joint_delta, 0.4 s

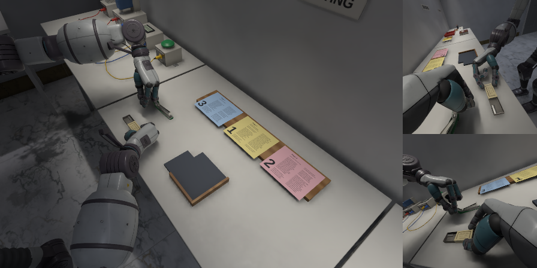R joints 26 18 -49 108 6 -36 82, 542 199 800, 6 84 -54, 100 -7 -1, 15, tips 22 34 153, 23 83 155, 9 54 85. L joints 53 45 -38 86 94 -87 -53, 620 273 848, -31 -3 -95, -15 99 2, 0, tips 21 -50 153, 25 -67 155, 9 -54 92. Torso joints 513. Base. Camera 366 -424 1453, 41 53 -75, 79 -61 0

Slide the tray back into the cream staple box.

R500500500500500500500485t500503499i500496499m500500500 L464537502479548443475501t501495499i501505499m500500494 B500500500
